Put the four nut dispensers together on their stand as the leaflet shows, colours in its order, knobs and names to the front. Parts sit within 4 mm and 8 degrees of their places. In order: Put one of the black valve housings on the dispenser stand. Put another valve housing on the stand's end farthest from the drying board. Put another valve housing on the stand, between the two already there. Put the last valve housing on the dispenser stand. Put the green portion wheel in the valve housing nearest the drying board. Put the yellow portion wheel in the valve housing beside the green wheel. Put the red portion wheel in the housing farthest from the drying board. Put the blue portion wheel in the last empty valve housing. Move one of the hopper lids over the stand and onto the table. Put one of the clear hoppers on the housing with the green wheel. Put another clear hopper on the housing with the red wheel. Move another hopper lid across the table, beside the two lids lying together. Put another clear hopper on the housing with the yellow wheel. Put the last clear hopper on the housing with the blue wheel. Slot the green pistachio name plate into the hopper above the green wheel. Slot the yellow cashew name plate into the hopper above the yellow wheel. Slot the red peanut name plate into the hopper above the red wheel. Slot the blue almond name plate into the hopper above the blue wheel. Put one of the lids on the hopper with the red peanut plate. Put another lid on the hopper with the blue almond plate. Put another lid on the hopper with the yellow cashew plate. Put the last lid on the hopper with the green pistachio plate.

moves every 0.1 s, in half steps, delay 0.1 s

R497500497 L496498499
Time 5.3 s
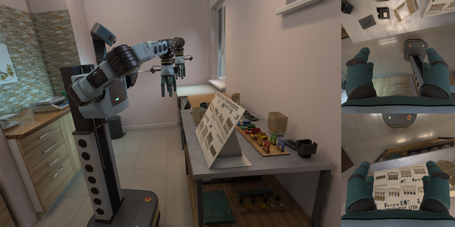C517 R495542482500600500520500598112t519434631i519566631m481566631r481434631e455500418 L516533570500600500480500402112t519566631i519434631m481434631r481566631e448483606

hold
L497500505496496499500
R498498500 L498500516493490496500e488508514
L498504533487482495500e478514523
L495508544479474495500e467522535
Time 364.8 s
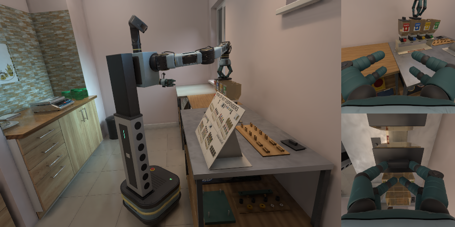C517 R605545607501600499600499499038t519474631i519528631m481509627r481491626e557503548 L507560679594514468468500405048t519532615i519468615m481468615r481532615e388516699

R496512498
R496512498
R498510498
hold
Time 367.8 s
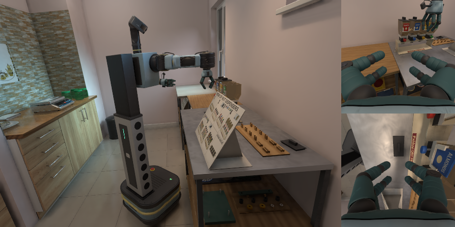C517 R568565605501600499600499500029t519477631i519522631m481523631r481477631e554509530 L507560679594514468468500405048t519532615i519468615m481468615r481532615e387517699

R488636494e500528508
R500636496
R508632496
R518622495
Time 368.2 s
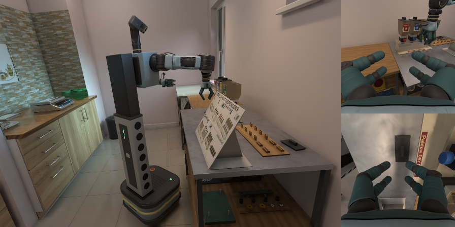C517 R567587605500600499600500499030t519477631i519523631m481523631r481477631e554514531 L507560679594514469468500405048t519532615i519468615m481468615r481532615e387516699

R520600497
R518572497
R512544498
R506522498
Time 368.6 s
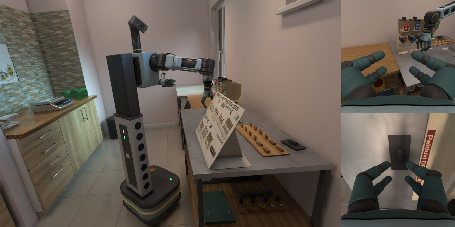C517 R570603605500600499600500500030t519477631i519523631m481523631r481477631e554519535 L507560679594514469468500405048t519532615i519468615m481468615r481532615e388516699

hold
hold
hold
R500508500
R500520500
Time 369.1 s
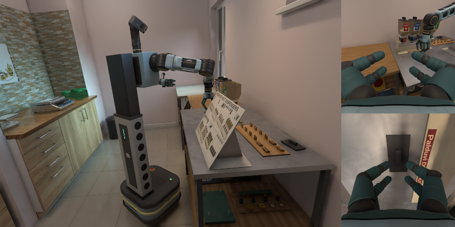C517 R571605605500600500600500500030t519477631i519523631m481523631r481477631e554520536 L507560679594514468468500405048t519532615i519468615m481468615r481532615e388516699

R500536500502500502500
R500546500t500506500i500495500m500495500r500505500
R500544500t500512500i500489500m500489500r500511500
R500534498i500489500m500489500r500511500
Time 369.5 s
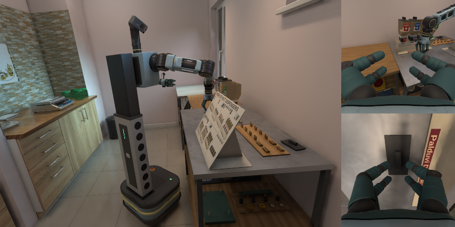C517 R571610605499600500600501500028t519478631i519523631m481522631r481477631e554522537 L507560679594514468468500405048t519532615i519468615m481468615r481532615e388516699

R498520498t500503499i500496499m500496499r500504499
Rt500508497i500487496m500488496r500512496
Rt500514493i500479490m500480490r500520490
Rt500517492i500474487m500476488r500524488
